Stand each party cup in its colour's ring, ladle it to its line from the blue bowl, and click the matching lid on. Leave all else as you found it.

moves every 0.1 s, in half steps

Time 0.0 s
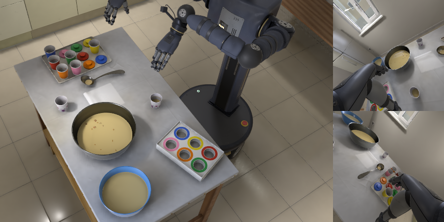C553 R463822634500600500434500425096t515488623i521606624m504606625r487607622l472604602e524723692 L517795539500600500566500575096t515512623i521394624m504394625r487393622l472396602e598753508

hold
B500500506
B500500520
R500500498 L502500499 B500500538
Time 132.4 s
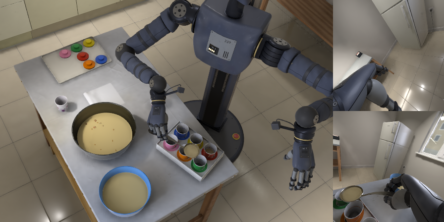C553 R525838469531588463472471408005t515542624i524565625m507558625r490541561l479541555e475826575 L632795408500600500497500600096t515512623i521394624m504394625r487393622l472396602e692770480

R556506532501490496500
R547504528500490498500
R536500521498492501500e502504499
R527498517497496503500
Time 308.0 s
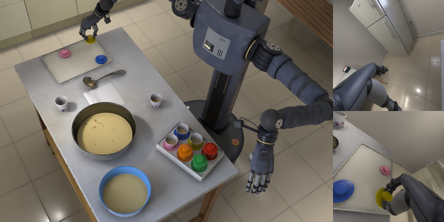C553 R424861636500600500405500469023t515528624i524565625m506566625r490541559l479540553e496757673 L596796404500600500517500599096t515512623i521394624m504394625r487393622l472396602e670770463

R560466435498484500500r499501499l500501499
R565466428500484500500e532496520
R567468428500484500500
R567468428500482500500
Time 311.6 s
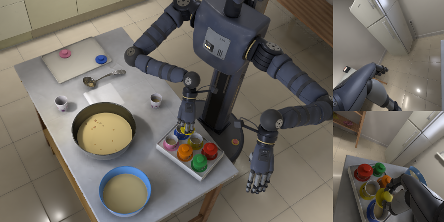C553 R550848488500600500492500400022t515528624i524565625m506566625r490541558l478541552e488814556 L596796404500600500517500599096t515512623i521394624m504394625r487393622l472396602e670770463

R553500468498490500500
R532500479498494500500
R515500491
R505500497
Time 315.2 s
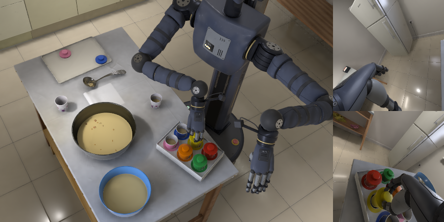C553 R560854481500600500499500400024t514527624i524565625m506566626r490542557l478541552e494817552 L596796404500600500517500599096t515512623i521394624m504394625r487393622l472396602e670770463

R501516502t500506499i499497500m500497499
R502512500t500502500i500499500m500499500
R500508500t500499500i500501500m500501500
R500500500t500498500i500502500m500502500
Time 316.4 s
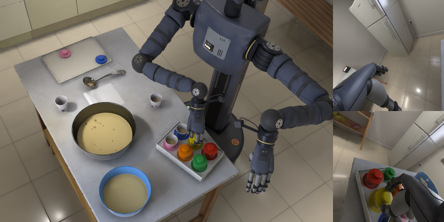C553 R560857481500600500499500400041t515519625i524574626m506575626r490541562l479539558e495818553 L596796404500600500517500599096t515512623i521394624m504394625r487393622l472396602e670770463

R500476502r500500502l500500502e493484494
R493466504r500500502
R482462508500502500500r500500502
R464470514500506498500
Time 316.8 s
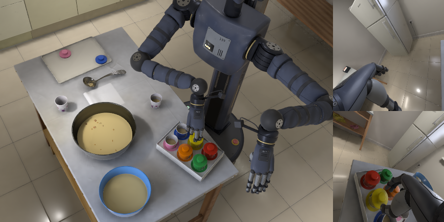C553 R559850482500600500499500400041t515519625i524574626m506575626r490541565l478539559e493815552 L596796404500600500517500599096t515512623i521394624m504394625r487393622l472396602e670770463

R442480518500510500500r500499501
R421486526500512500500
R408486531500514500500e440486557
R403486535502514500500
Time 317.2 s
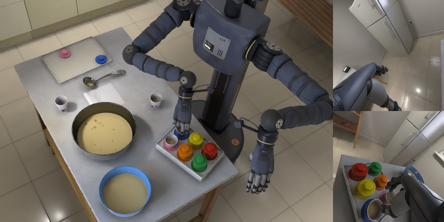C553 R542846488500600500489500401041t515519625i524574626m506575626r490540566l478539559e482813562 L596796404500600500517500599096t515512623i521394624m504394625r487393622l472396602e670770463

R403484535500514500500
R401486533500514500500
R401486533502516500500
R403486535502516500500e459478572
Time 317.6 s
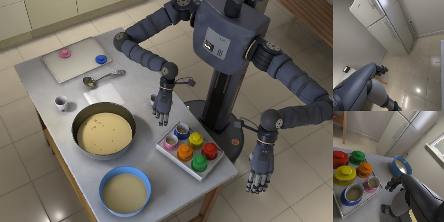C553 R520843496500600500478500402041t515519625i524574626m506575626r490540566l478539559e471810579 L596796404500600500517500599096t515512623i521394624m504394625r487393622l472396602e670770463

R404488538500514500500e462476577
R403488540500516500500e468478581
R404490544500516500500e475478582
R407492549500516500500
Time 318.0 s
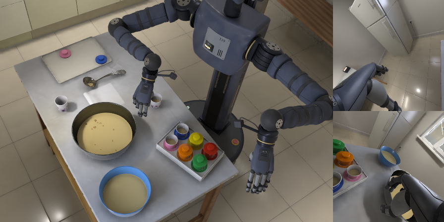C553 R499840505500600500467500406041t515519625i524574626m506575626r490540566l478539559e464804597 L596795404500600500517500599096t515512623i521394624m504394625r487393622l472396602e670770463

R410496554500516500500
R413498559502516500500
R416498564502516500500
R421502569500516500500
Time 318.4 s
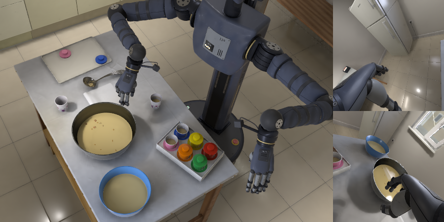C553 R480839519500600500455500411041t515519625i524574626m506575626r490540566l478539559e463800617 L596796404500600500517500599096t515512623i521394624m504394625r487393622l472396602e670770463

R424504572500516500500
R429508577500516500500
R435510581500516500500
R442512584500514500500
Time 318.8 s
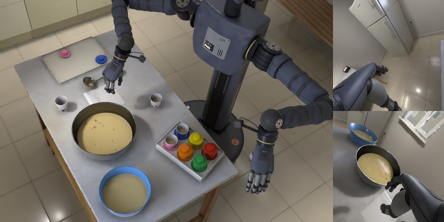C553 R464841536501600500444500417041t515519625i524574626m506575626r490540566l478539559e466793637 L596796404500600500517500599096t515512623i521394624m504394625r487393622l472396602e670770463

R445514587500514500500
R447516590500516500500
R449518590502516500500
R449518590502514500500
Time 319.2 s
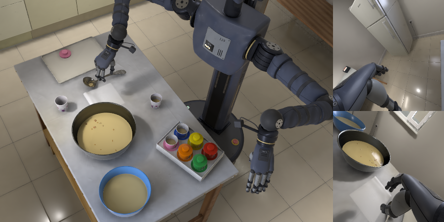C553 R454844554500600500436500423041t515519625i524574626m506575626r490540566l478539559e474783655 L596796404500600500517500599096t515512623i521394624m504394625r487393622l472396602e670770463

R445518587500514500500
R442518584500514500500
R438520583500514500500e531468534
R433522578500514500500
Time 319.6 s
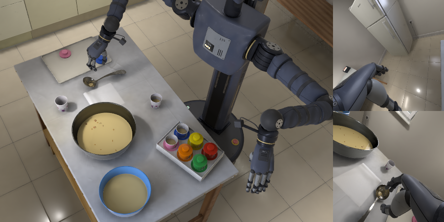C553 R440849576501600500427500431041t515519625i524574626m506575626r490540566l478539559e482773664 L596796404500600500517500599096t515512623i521394624m504394625r487393622l472396602e670770463

R428522573500514500500
R425524570500514500500
R422526565500512500500
R420526563502512500500
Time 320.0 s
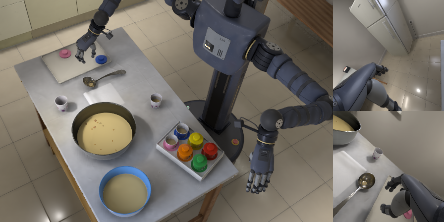C553 R426853590501600499421500438041t515519625i524574626m506575626r490540566l478539559e484771666 L596796404500600500517500599096t515512623i521394624m504394625r487393622l472396602e670770463

R420526563502512500500
R419524562500512502500
R419524562500512502500
R421524561500512500500
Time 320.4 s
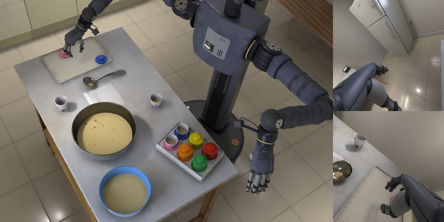C553 R406860606500600500415500447041t515519625i524574626m506575626r490540566l478539559e481774663 L596796404500600500517500599096t515512623i521394624m504394625r487393622l472396602e670770463

R423524559500512500500
R436520550501510502500
R451516539501508502500
R469508525
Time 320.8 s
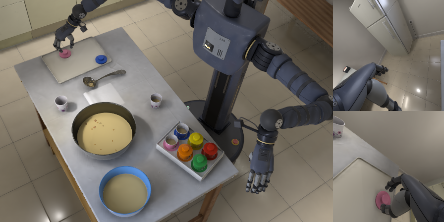C553 R392864617500600500412500453041t515519625i524574626m506575626r490540566l478539559e477780659 L596796404500600500517500599096t515512623i521394624m504394625r487393622l472396602e670770463

R484502513500502500500
R495502503
hold
R500500500
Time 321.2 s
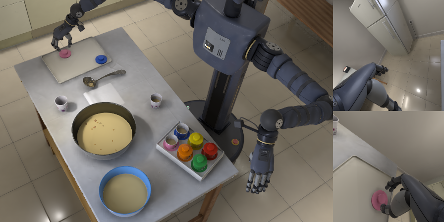C553 R390865619500600500411500454041t515519625i524574626m506575626r490540566l478539559e476782658 L596796404500600500517500599096t515512623i521394624m504394625r487393622l472396602e670770463

hold
hold
R500508500
R500518500
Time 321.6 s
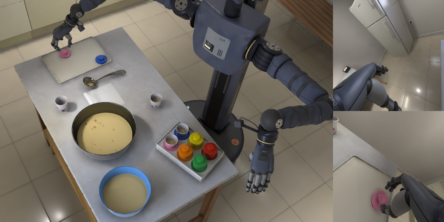C553 R390865619500600500411500454041t515519625i524574626m506575626r490540566l478539559e476782658 L596796404500600500517500599096t515512623i521394624m504394625r487393622l472396602e670770463

R502528500
R500532500t500505500i500494500m500495500
R500528500t500506500m500494500
R500520500t500506500i500493500
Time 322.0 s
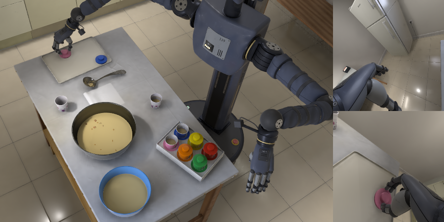C553 R390872619500600500411500454034t515522625i524570626m506571626r490540566l478539559e475785656 L596796404500600500517500599096t515512623i521394624m504394625r487393622l472396602e670770463

R500512502t500506500i500493500m500494500
Rt500505500i500493500m500494500
Rt500501500i500493500m500494500
Ri499498499m500494499
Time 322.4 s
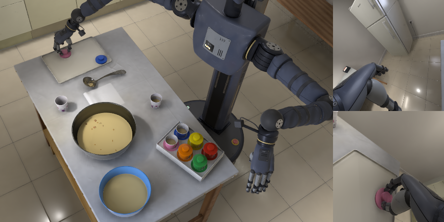C553 R390873619500600500411500454025t515525625i524564626m506565626r490540566l478539559e475786655 L596796404500600500517500599096t515512623i521394624m504394625r487393622l472396602e670770463

Rt501506499i499496499m500499499
Rt501513497i499496498m500498498r500501498l500500498
R502500500m500499499r500500497l501500497
R500490500i499495499m500497499
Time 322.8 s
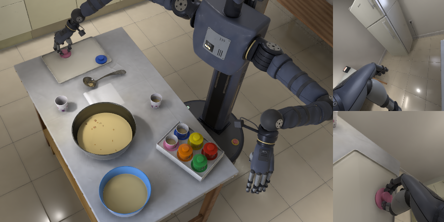C553 R390873619500600500411500454023t515526625i524564626m506565625r490541564l478539558e475786656 L596796404500600500517500599096t515512623i521394624m504394625r487393622l472396602e670770463

R500476498t501509498i499494499r500500497l501501498
R505458495m500496499r500500497l500500498
R513448489500498500500
R527450476500496500500r500500497l500500498
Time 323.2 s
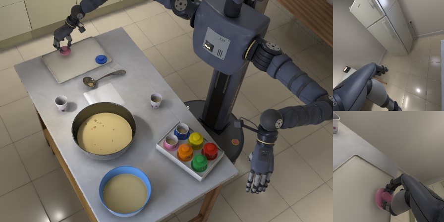C553 R391865618500600500411500454022t515527624i524563626m506565625r490540561l479540555e477781658 L596796404500600500517500599096t515512623i521394624m504394625r487393622l472396602e670770463

R541460461500494500500
R554464448500490500500
R565464436500488500500r500501498l500501498
R573464432500488500500
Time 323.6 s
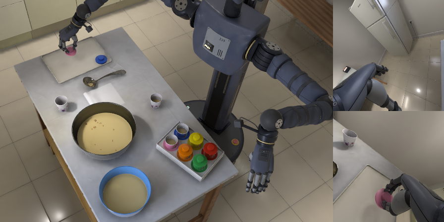C553 R402856607500600500415500448022t515527624i524563626m506564625r490540559l478540553e481774663 L596796404500600500517500599096t515512623i521394624m504394625r487393622l472396602e670770463

R573464432500488500500e513490516
R572464434500488498500r500502499e512492511
R571464429499486498500e505496505
R569470429499486498500
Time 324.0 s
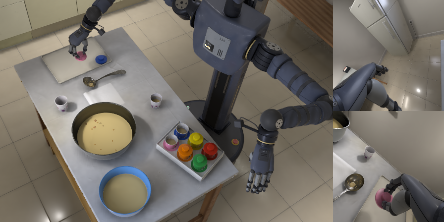C553 R418848591500600500420500440022t515527624i524563626m506564625r490542557l478541552e483772665 L596796404500600500517500599096t515512623i521394624m504394625r487393622l472396602e670770463

R566472424500488500500
R567476422500488500500
R564480419498486500500
R562484417500486500500
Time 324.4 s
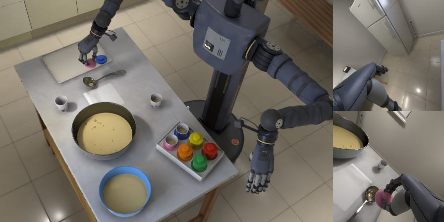C553 R433843573500600500427500432022t515527624i524563626m506564625r490543557l478541552e480775663 L596796404500600500517500599096t515512623i521394624m504394625r487393622l472396602e670770463

R561486414500488498500
R561484414500488498500
R563484415500486500500
R564488417500486500500
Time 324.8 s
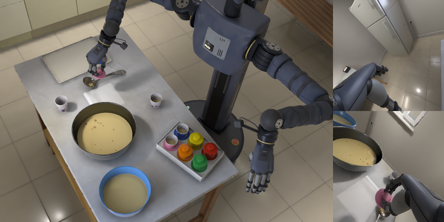C553 R446840554500600500434500425021t515527624i524563626m506564625r490543557l478541552e473784652 L596796404500600500517500599096t515512623i521394624m504394625r487393622l472396602e670770463

R564490419498486500500
R565492419498486500500
R569494420500488500500e473534419
R573498423500488500500
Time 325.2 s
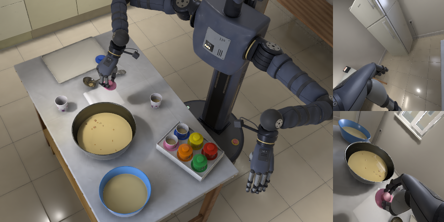C553 R461838536500600500442500419021t515527624i524563626m506564625r490543557l478541552e466793636 L596796404500600500517500599096t515512623i521394624m504394625r487393622l472396602e670770463

R576500426500486500500
R578504429500486500500
R577504431500486500500
R579508433500488500500
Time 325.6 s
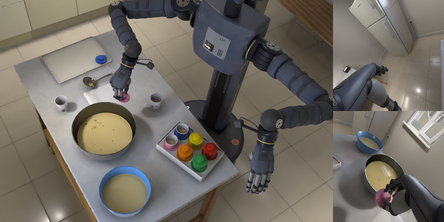C553 R477838519500600500451500413021t515527624i524563626m506564625r490543557l478541552e463801617 L596796404500600500517500599096t515512623i521394624m504394625r487393622l472396602e670770463

R582510434500488500500e504522408
R584510435498486500500
R582510436498486500500
R583514438500488500500
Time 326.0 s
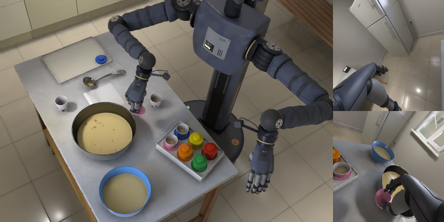C553 R496841504500600500460500408021t515527624i524563626m506564625r490543557l478541552e465806596 L596796404500600500517500599096t515512623i521394624m504394625r487393622l472396602e670770463

R585514441500488500500
R587516441500486500500
R584516443500488500500e539514419
R584518445500488500500e542510424
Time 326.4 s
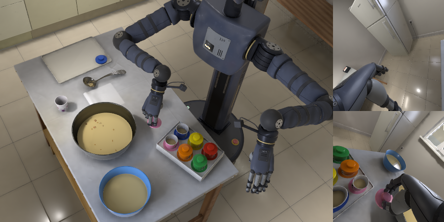C553 R514844490500600501469501405021t515527624i524563626m506564625r490543557l478541552e473810577 L596796404500600500517500599096t515512623i521394624m504394625r487393622l472396602e670770463

R581516446498488500500e544512431
R571514456498490500500e541510442
R554512466500492500500
R532506479498494500500
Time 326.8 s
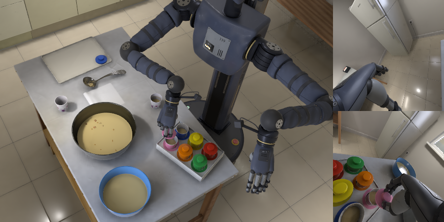C553 R530848480500600501476501403021t515527624i524563626m506564625r490543557l478541552e481812563 L596796404500600500517500599096t515512623i521394624m504394625r487393622l472396602e670770463

R517502490
hold
R500500500500500500500
hold
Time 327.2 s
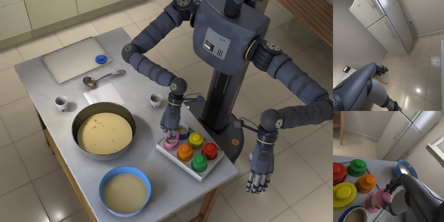C553 R532848478500600500477500403021t515527624i524563626m506564625r490543557l478541552e483813561 L596796404500600500517500599096t515512623i521394624m504394625r487393622l472396602e670770463

hold
R500510500
R500522500
R500532500
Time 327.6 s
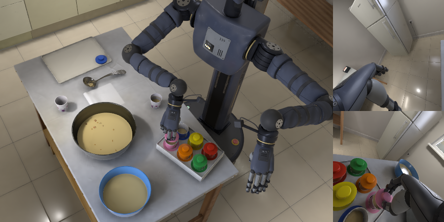C553 R532850478500600500477500403021t515527624i524563626m506564625r490543557l478541552e483814562 L596796404500600500517500599096t515512623i521394624m504394625r487393622l472396602e670770463

R500536502
R500530502
R500520500
R500518500
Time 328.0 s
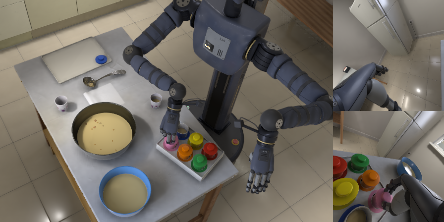C553 R532857478500600500477500403023t515526625i524563626m506564625r490543557l478541552e484817563 L596796404500600500517500599096t515512623i521394624m504394625r487393622l472396602e670770463

R500516500
R500522502
R500526502
hold
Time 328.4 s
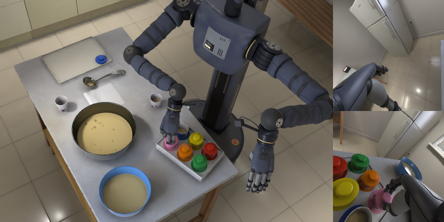C553 R532857478500600499477499403023t514525624i524563626m506564625r490543557l478541552e484818564 L596795405500600500517500599096t515512623i521394624m504394625r487393622l472396602e670770463

hold
R498516501
R498504501
R498490501
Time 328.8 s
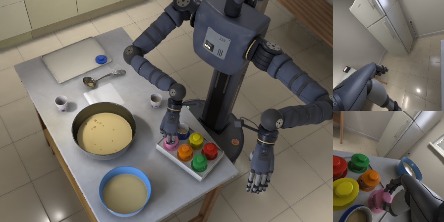C553 R532857478501600500477500403023t514525624i524563626m506564625r490543557l478541552e484818564 L596796405500600500517500599096t515512623i521394624m504394625r487393622l472396602e670770463

R498476500e494482492
R498474500
R498482501
hold
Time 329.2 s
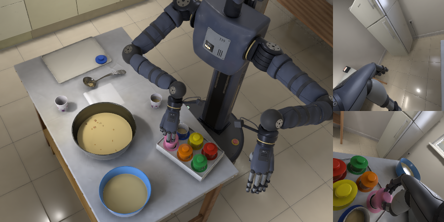C553 R532853478500600500477500403023t514526625i524563626m506564625r490543557l478541552e483815563 L596795404500600500517500599096t515512623i521394624m504394625r487393622l472396602e670771463

hold
hold
hold
hold
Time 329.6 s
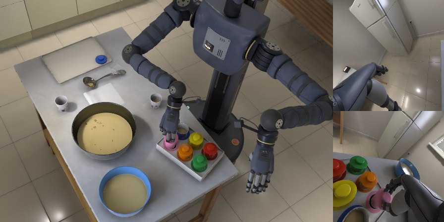C553 R531853478500600500477500403023t514526625i524563626m506564625r490543557l478541552e483815563 L596796404500600500517500599096t515512623i521394624m504394625r487393622l472396602e670770463

hold
R502506500
R502514500
R502518500
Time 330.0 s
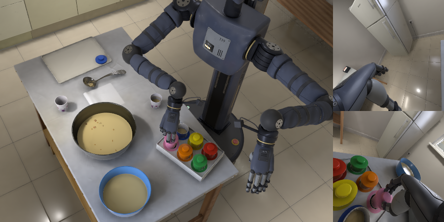C553 R532854478500600500477500403023t514526625i524563626m506564625r490543557l478541552e483816563 L596796404500600500517500599096t515512623i521394624m504394625r487393622l472396602e670770463

R501516502t501507499i499496499m500497499
R501512502t500502500i500499500m500499500
R500508500t500499500i500501500m500501500
R500502500t500498500i500502500m500502500
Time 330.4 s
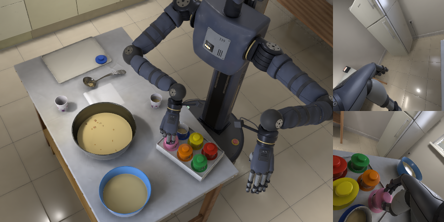C553 R532857478500600500477500403025t514525625i524564626m506565626r490543557l478541552e484817563 L596796404500600500517500599096t515512623i521394624m504394625r487393622l472396602e670770463

R500498500t500497500i500504500m500504500
R500498500t500496500i500505500m500505500
Rt500493500i500511500m500509500r500500503l500499503
Rt501496499i500508499r500500504l500499504
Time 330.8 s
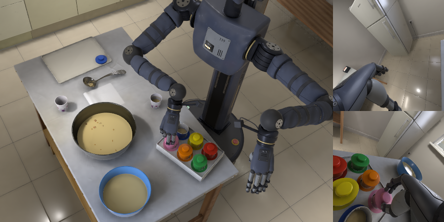C553 R532857478500600500477500403035t514520625i524570626m506571626r490543557l478541553e484817563 L596796404500600500517500599096t515512623i521394624m504394625r487393622l472396602e670770463

Rr500500504l500499503
Rt501501500r500498505l500500502
R500498500l500500502
R500488500r500498503
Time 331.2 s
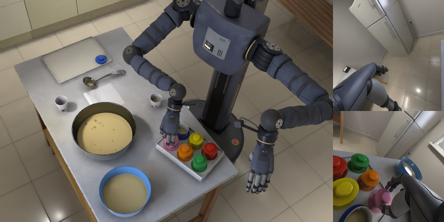C553 R532857478500600500477500403042t515518624i524575625m506575626r490541564l478540556e484817563 L596796404500600500517500599096t515512623i521394624m504394625r487393622l472396602e670770463

R500478502r500500502
R496468507r500500502l501500502
R490464514500502500500
R479474528500506500500
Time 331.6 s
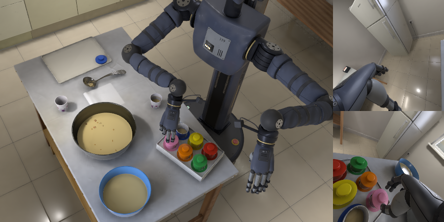C553 R531850480500600500477500403042t515519625i524575625m506575626r490541566l479540559e482814563 L596796404500600500517500599096t515512623i521394624m504394625r487393622l472396602e670770463

R468488546500510500500l500499501
R455496563500512500500e461496556
R444498575500514500500
R440500582502516500500
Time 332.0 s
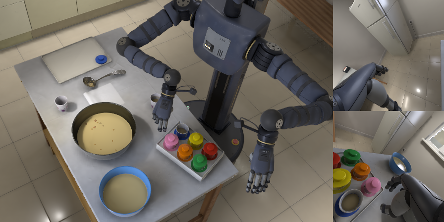C553 R522848493500600499468499405042t515519625i524575625m506575626r490540566l478539560e475814575 L596796404500600500517500599096t515512623i521394624m504394625r487393622l472396602e670770463

R440500584502516500500
R440500582500516500500
R440502582500516500500e468484595
R440502584502516500500e474476597
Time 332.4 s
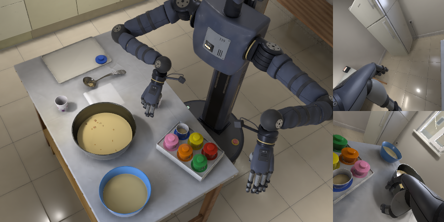C553 R510848509500600499458499409042t515519625i524575625m506575626r490540566l478539560e468812596 L596796404500600500517500599096t515512623i521394624m504394625r487393622l472396602e670771463

R440500584502516499500e481474602
R440500584500516498500e490472607
R440500582500516500500e494464608
R440500582502516500500
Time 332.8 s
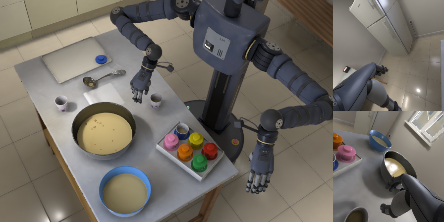C553 R496849531500600499446500416042t515519625i524575625m506575626r490540566l478539560e465806620 L596796404500600500517500599096t515512623i521394624m504394625r487393622l472396602e670770463

R438500581502516500500
R440500584500516500500
R440500584500516500500
R440500584500516500500
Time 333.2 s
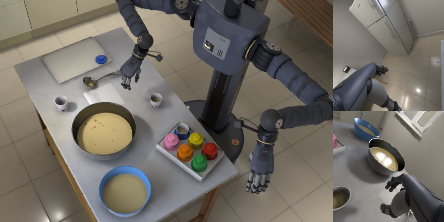C553 R482848549500600499436500424042t515519625i524575625m506575626r490540566l478539560e470793645 L596796404500600500517500599096t515512623i521394624m504394625r487393622l472396602e670770463

R440502582500518500500
R440506582502516500500
R438510583502514500500
R440514584500516500500
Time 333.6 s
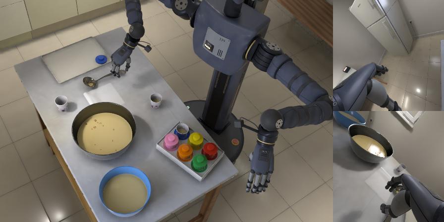C553 R469850568500600500427500432042t515519625i524575625m506575626r490540566l478539560e480776662 L596796404500600500517500599096t515512623i521394624m504394625r487393622l472396602e670770463

R440518582500516500500
R441522580500514500500e541452535
R441528578500512500500e534466527
R441530578500512500500
